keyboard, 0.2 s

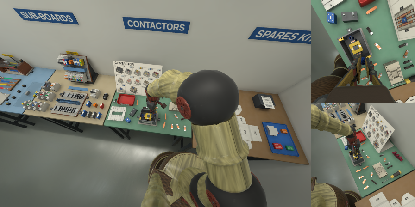R -13 786 361, 1 100 1, 49 -1 87, 13. Camera 929, 0 88 47, 100 0 0

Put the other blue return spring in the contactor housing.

> a2 f20 s7 e2 x4
